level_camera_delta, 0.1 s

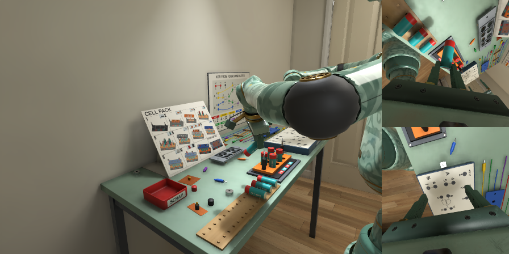R 494 234 1048, 0 100 0, -75 0 67, 92. L 222 221 687, 26 85 47, -7 -47 88, 25. Base. Camera 388, -1 22 97, 100 5 0

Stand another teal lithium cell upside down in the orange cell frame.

R500500500 L517492533495494483475 B500500500
